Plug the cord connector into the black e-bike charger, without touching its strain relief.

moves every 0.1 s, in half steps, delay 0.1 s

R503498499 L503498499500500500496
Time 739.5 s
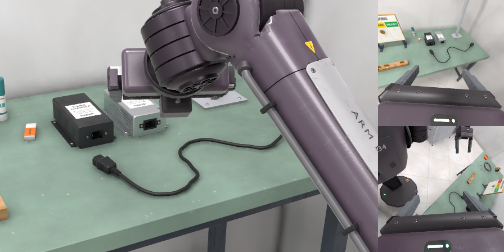C526 R574545497454575452411458519110e682496496 L496577432490556582599499513110e554582341

L500504511498498499500e496490498
R504500500 L495512526494496498489e493476497
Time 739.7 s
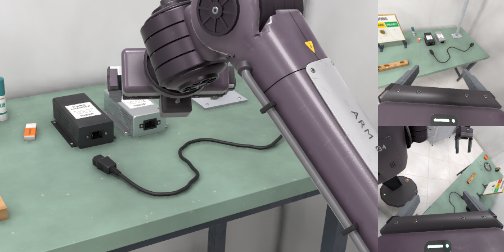C526 R574544496454575452411458519110e681496496 L496577432489556582599499513110e554581341

L489522547491494496500e476470501
L482530564489490495492e450470509
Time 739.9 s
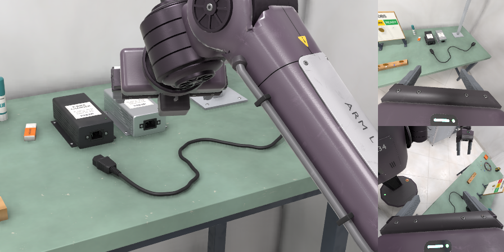C526 R574545497454575452411458519110e682496496 L495579437489559580599498516099e551577341

L476536577488488493500e431472521
L474540582486486492491e417472532
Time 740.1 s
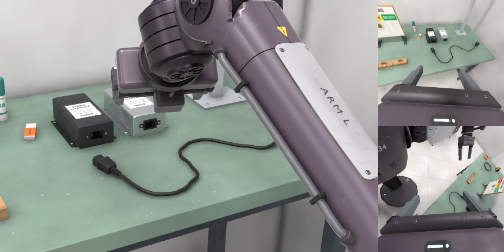C526 R574544497454575452411458519110e682496496 L492584446487563576598496520091e544574343

L473544584485484494500
L475546585485484494492
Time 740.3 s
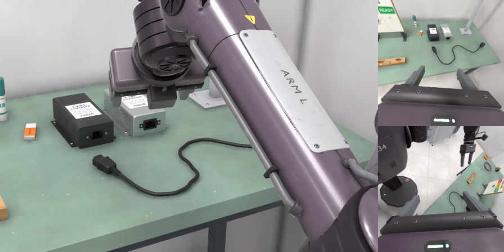C526 R573545497454575452411458519110e682496496 L488589455485568572596494526082e534571347

L475546585485484494500
L473546584485484494491
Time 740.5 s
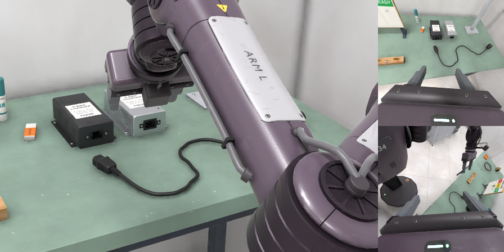C526 R574545497454575452411458519110e682496495 L485594465483573567595493531074e525567354

L473548584484484496500
L474552582484484496492
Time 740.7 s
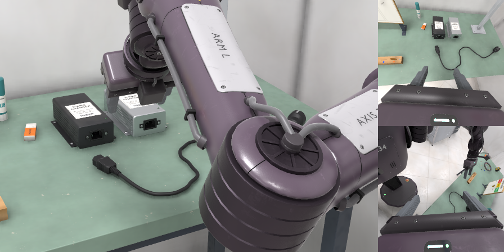C526 R574545497454575452411458519110e682496495 L482600474481577561593493537065e515564363

L475554581484482496500
L474556578486482496500
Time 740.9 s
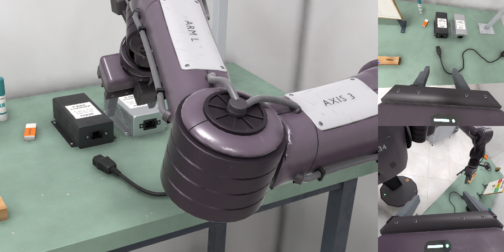C526 R574545497454575452411458519110e682496495 L479606483479581555590493543057e508563374

L474558576486482496500
L476562572486482496500
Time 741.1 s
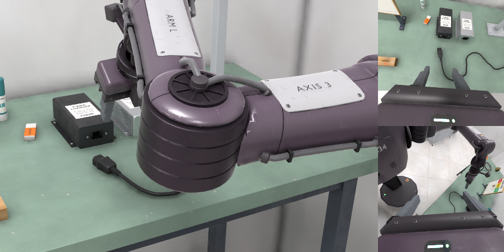C526 R574545497454575452411458519110e682496495 L476613492478584550587494549057e502564385

L476566568486482496500e470506607
L475570563486482498497e479506606
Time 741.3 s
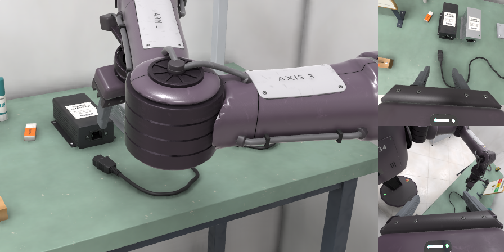C526 R574545497454575452411458519110e682495495 L473620499476587543583495555057e499565396

L477570553487484499500
L484566539489486500500
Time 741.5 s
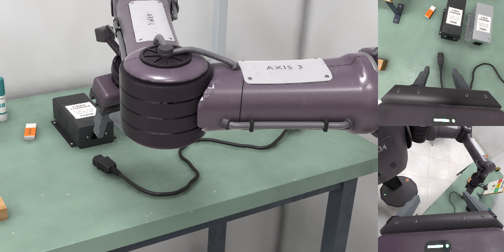C526 R574545497454575452411458519110e682496495 L470628506475589537580497560057e497566407

L488554523492488499497
L493538512494492500500
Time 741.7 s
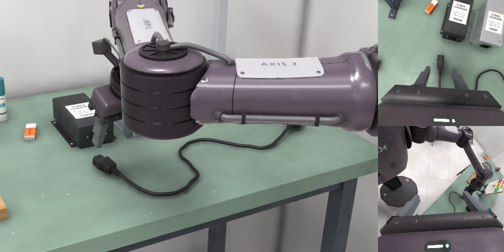C526 R574545497454575452411458519110e682496495 L469635509474591533577499564054e497567413

L497520503
L500506500
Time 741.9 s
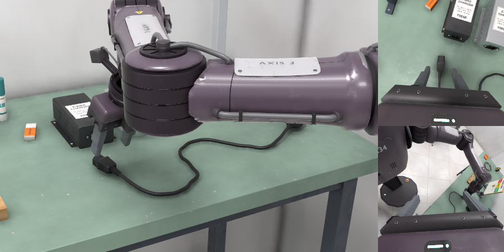C526 R574545497454575452411458519110e682496495 L468638509473591531576500565054e497568415

L500500500500498500500
hold
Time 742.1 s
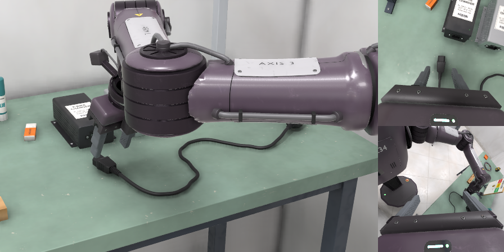C526 R574545496454575452411458519110e682496495 L468638509473591531575500566054e497568415

hold
L504496500
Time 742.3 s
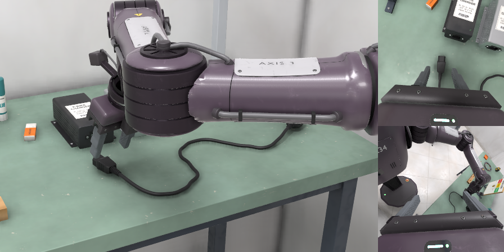C526 R574545497454575452411458519110e682496495 L468638509473591531575500566054e497568415

hold
L502508501
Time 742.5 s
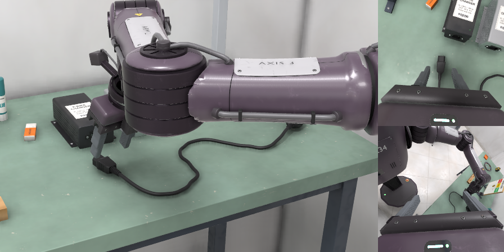C526 R574545497454575452411458519110e682496495 L468638510473591531575500566054e497568415

L498528504500502500500
L498540506
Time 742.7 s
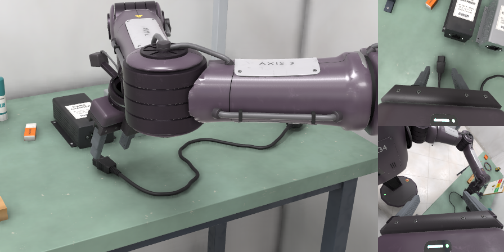C526 R574545497454575452411458519110e682496495 L468641510473591531576500565054e498569416

L497538507499502502486
L496530505
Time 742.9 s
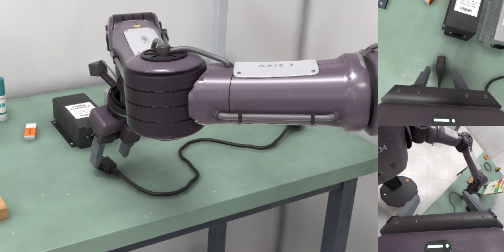C526 R574545497454575452411458519110e682496495 L467646511473591531576500565054e498571417

L499522502
L502510501
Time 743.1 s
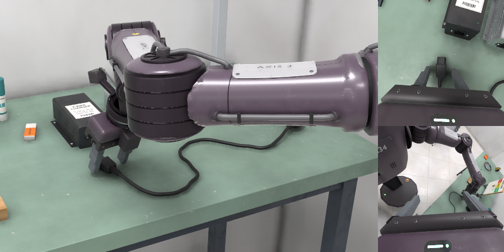C526 R574545497454575452411458519110e682496495 L466649511473591531576501565053e498572418

hold
hold
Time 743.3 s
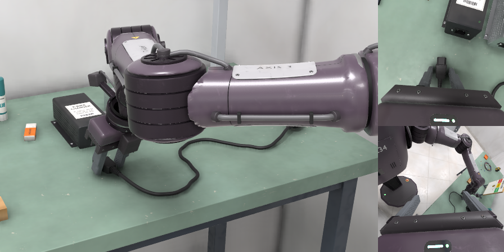C526 R574545497454575452411458519110e682496495 L466649511473591531576501565040e498572418

L503498499500500500460
hold
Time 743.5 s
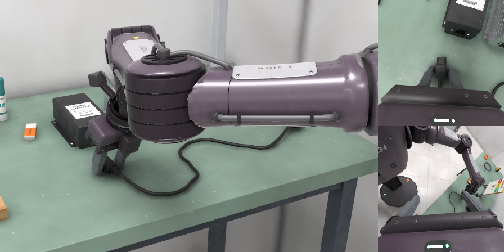C526 R574545497454575452411458519110e682496495 L466649511473591531576501565027e498572418

hold
hold
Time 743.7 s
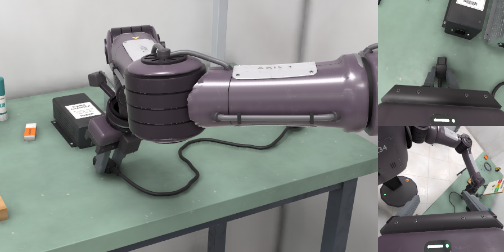C526 R574545497454575452411458519110e682496495 L466649511473591531576501565025e498572418

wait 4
L505496498
hold
hold
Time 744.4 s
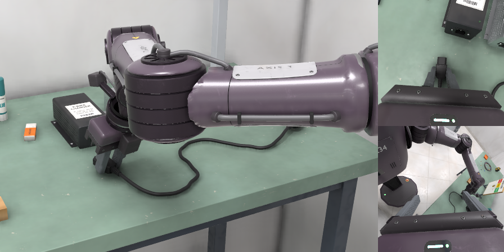C526 R574545497454575452411458519110e682496495 L467649511473591531576501565025e498572418

L503494499
L503486503500504500500
